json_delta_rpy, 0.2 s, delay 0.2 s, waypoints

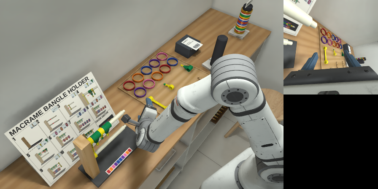R 519 198 204, 78 -46 -42, 13 -54 83, 79. Base. Camera 15 547 1015, 54 -36 -76, -56 -83 0

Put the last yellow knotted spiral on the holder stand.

{"arm": {"position": {"x": 30.6, "y": -52.3, "z": -12.3}, "rotation": {"roll": 7.9, "pitch": 4.3, "yaw": -15.4}}}
